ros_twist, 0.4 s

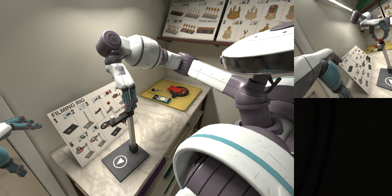R 502 173 1187, 0 0 -100, -97 23 0, 31, tips 21 32 153, 34 83 155, 9 83 154. L 529 528 1160, 30 -39 -87, -76 45 -46, 119, tips 21 14 152, 30 -130 154, 6 -130 154. Base. Camera 51 406 1524, 68 -51 -53, -61 -79 -3

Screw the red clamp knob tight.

right_twist: {linear: {x: 0.000, y: 0.000, z: 0.000}, angular: {x: 0.00, y: 0.00, z: -0.08}}
right_gripper: {position: 0.012}
right_thumb: {thumb_x: 0.004, thumb_y: 0.033, thumb_z: -0.009}
right_index: {index_x: -0.002, index_y: -0.020, index_z: -0.005}
right_middle: {middle_x: 0.000, middle_y: -0.019, middle_z: -0.004}
left_twist: {linear: {x: 0.000, y: 0.000, z: 0.000}, angular: {x: 0.00, y: 0.00, z: 0.00}}
left_gripper: {position: 0.119}
left_thumb: {thumb_x: 0.000, thumb_y: 0.000, thumb_z: 0.000}
left_index: {index_x: 0.000, index_y: 0.000, index_z: 0.000}
left_middle: {middle_x: 0.000, middle_y: 0.000, middle_z: 0.000}
cmd_vel: {linear: {x: 0.000, y: 0.000}, angular: {z: 0.000}}
